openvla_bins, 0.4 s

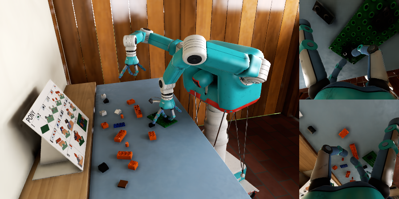R -106 -154 1386, 5 90 43, 63 31 -71, 12, tips 0 -13 111, 96 0 109, 0 13 111, -96 0 109. L 99 106 1216, 5 90 43, -58 -33 74, 21, tips 0 17 111, 95 0 109, 0 -17 111, -96 0 109. Base. Camera 651, -5 -90 -43

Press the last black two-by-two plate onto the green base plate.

128 128 128 128 128 128 25 128 128 128 128 128 128 128 128 128 128 128 128 128 129 129 128 128 128 30 128 123 129 129 128 127 128 132 130 128 128 126 128 128 128
